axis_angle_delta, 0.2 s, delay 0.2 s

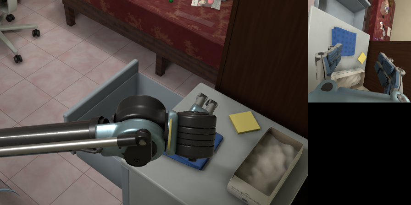R 577 444 1248, -36 64 -68, 7 75 66, 96. Camera 870 -128 1979, -40 56 -73, 79 62 4

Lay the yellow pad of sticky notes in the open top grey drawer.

position: 0.7 6.4 -1.8; rotation: -0.17 -0.90 0.40 18.5
